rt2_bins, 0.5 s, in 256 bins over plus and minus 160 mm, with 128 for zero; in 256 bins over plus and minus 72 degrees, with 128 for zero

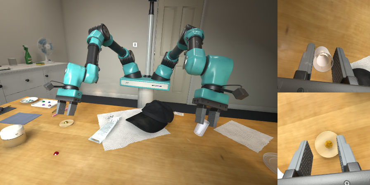R 873 -208 809, 49 4 -87, 0 -100 -4, 44. L 879 363 871, 44 -12 -89, 20 -95 22, 32. Camera 1306 229 1089, -93 -22 -31, -24 97 4

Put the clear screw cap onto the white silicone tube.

0 102 155 153 152 140 138 136 95 69 149 100 124 124 176
